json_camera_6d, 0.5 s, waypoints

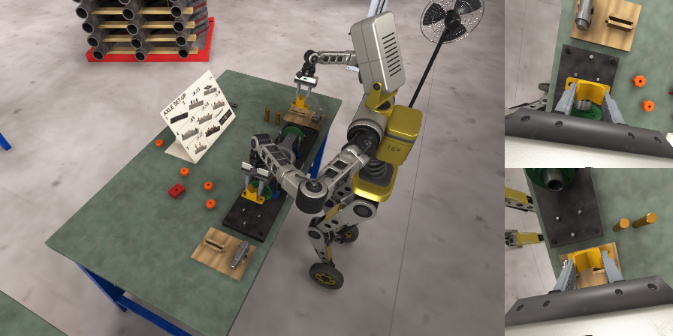R 260 -369 1614, -15 84 52, -89 -34 30, 44. L 4 84 1201, -13 84 53, -89 -33 30, 44. Base. Camera 1933, 1 -68 -74
{"right": {"position": [0.260, -0.369, 1.614], "rotation": [-0.428, 0.423, -0.798, -0.891, -0.343, 0.297], "gripper": 0.044}, "left": {"position": [0.004, 0.084, 1.201], "rotation": [-0.426, 0.430, -0.796, -0.895, -0.329, 0.301], "gripper": 0.044}, "base": [0.000, 0.000, 0.000]}

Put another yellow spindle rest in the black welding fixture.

{"right": {"position": [0.246, -0.264, 1.575], "rotation": [-0.421, 0.420, -0.804, -0.895, -0.335, 0.294], "gripper": 0.034}, "left": {"position": [-0.001, 0.132, 1.226], "rotation": [-0.416, 0.438, -0.797, -0.899, -0.331, 0.287], "gripper": 0.034}, "base": [0.000, 0.000, 0.000]}
